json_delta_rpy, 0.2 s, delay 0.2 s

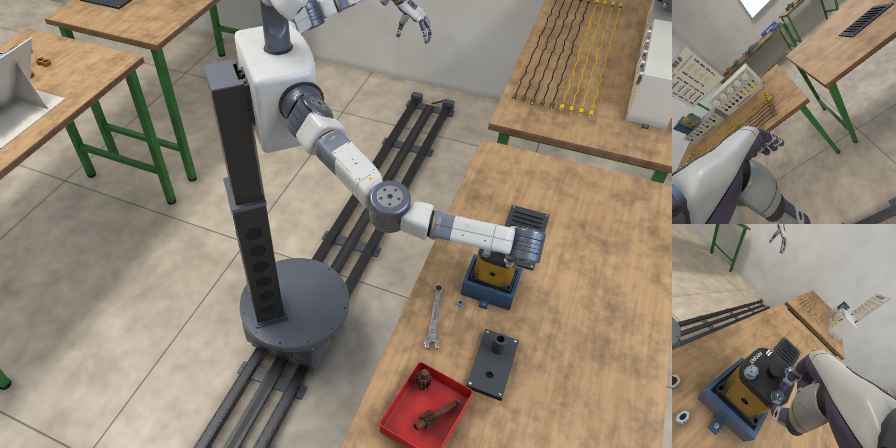R 477 -637 180, 5 6 -100, 54 84 8, 10, tips 14 29 124, 16 64 125, 7 45 63, -10 42 56, -22 42 51. L 646 424 217, 0 0 -100, -76 65 0, 96, tips 15 10 123, 21 -103 125, 4 -104 126, -13 -104 122, -29 -103 103. Base. Camera -216 -1457 1372, 19 66 -73, 95 -30 -3

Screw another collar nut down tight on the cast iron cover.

{"right": {"position": {"x": 0.5, "y": -0.6, "z": 0.6}, "rotation": {"roll": -0.1, "pitch": 0.2, "yaw": 0.5}, "thumb": {"thumb_x": 1.2, "thumb_y": -0.8, "thumb_z": 0.0}, "index": {"index_x": -0.1, "index_y": 1.1, "index_z": 0.3}, "middle": {"middle_x": 0.0, "middle_y": -1.1, "middle_z": 4.0}, "ring": {"ring_x": 0.2, "ring_y": -2.3, "ring_z": 6.4}, "little": {"little_x": 0.3, "little_y": -1.1, "little_z": 4.2}}}
